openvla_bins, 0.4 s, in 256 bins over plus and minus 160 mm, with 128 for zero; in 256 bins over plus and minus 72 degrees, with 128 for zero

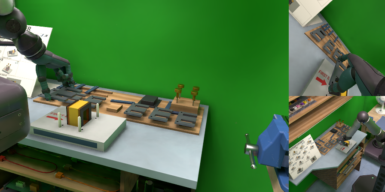R -268 -13 725, 17 95 26, 31 -30 90, 93, tips 12 2 125, 22 111 122, 4 108 125, -10 41 66, -21 39 60. Base. Camera 361, 6 -94 -34

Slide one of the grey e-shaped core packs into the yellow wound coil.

118 167 136 128 127 128 206 128 128 128 128 128 128 128 128 128 128 128 128 128 128 128 128 128 128
